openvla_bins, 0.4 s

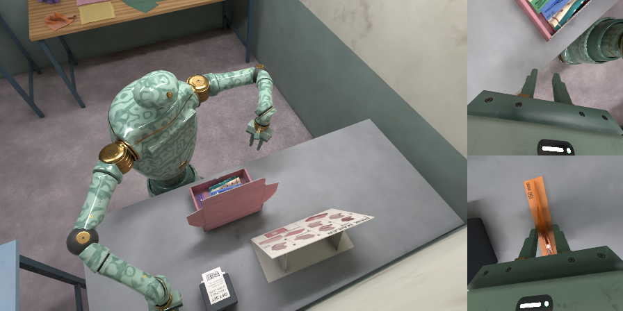R -235 608 1050, 10 77 64, -93 30 -22, 31. L 102 -47 1308, -15 67 73, -85 -46 25, 30. Base. Camera 2039, 1 -55 -84

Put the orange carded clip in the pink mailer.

129 132 133 128 128 128 71 128 128 128 128 128 128 70 128 128 128
